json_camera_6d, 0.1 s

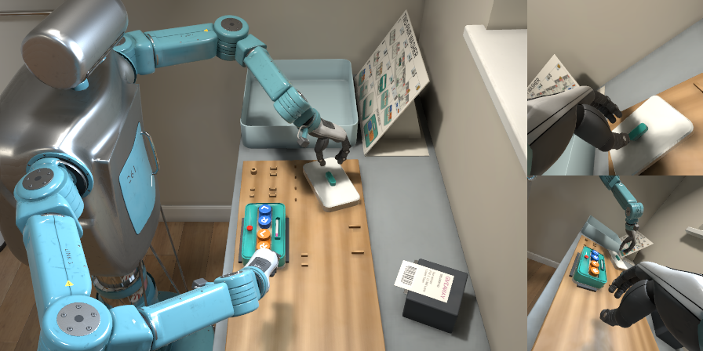R -2 224 1138, 6 54 84, 44 -77 46, 33, tips 15 23 125, 24 71 125, 6 71 125. L 181 -42 1433, 4 73 68, -96 23 -18, 31, tips 15 -24 125, 24 -70 126, 6 -70 125. Base. Camera 1067, -5 -73 -68
{"right": {"position": [-0.002, 0.224, 1.138], "rotation": [-0.894, -0.345, 0.287, 0.445, -0.767, 0.462], "gripper": 0.033, "thumb": [0.015, 0.023, 0.125], "index": [0.024, 0.071, 0.125], "middle": [0.006, 0.071, 0.125]}, "left": {"position": [0.181, -0.042, 1.433], "rotation": [0.291, 0.645, -0.706, -0.956, 0.231, -0.183], "gripper": 0.031, "thumb": [0.015, -0.024, 0.125], "index": [0.024, -0.070, 0.126], "middle": [0.006, -0.070, 0.125]}, "base": [0.000, 0.000, 0.000]}

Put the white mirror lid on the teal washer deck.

{"right": {"position": [-0.002, 0.224, 1.138], "rotation": [-0.893, -0.345, 0.290, 0.446, -0.767, 0.460], "gripper": 0.034, "thumb": [0.015, 0.023, 0.125], "index": [0.024, 0.071, 0.125], "middle": [0.006, 0.070, 0.125]}, "left": {"position": [0.182, -0.019, 1.449], "rotation": [0.291, 0.641, -0.710, -0.955, 0.234, -0.180], "gripper": 0.030, "thumb": [0.015, -0.025, 0.124], "index": [0.024, -0.069, 0.126], "middle": [0.006, -0.070, 0.125]}, "base": [0.000, 0.000, 0.000]}
